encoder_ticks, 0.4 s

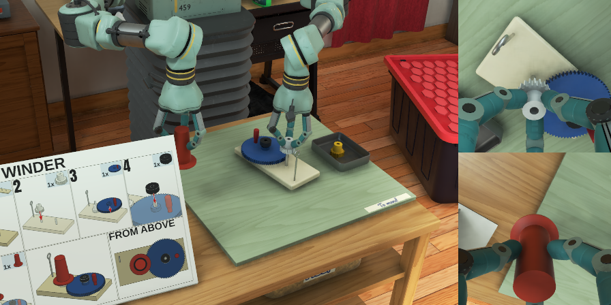R joints 92 33 -83 69 -132 121 86, 609 -251 175, 0 0 -100, 1 100 0, 29, tips 0 -22 145, 19 11 145, -20 12 146. L joints 92 7 -96 59 -117 103 -75, 603 27 108, -2 -1 -100, -8 -100 1, 16, tips 0 15 146, 15 -8 146, -14 -8 146. Torso joints 337. Base. Camera 1715 -678 925, -75 37 -55, 42 91 3
3097,2423,1100,2838,541,3422,3021,29,0,-22,145,19,11,145,-20,12,146,3090,2126,950,2720,722,3217,1199,16,0,15,146,15,-8,146,-14,-8,146,337,0,0,2048

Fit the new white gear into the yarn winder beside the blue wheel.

3098,2423,1099,2837,541,3423,3020,15,0,-12,141,0,3,136,0,4,136,3055,2124,960,2712,698,3199,1230,1,0,6,141,4,-1,140,-3,0,140,336,0,0,2048
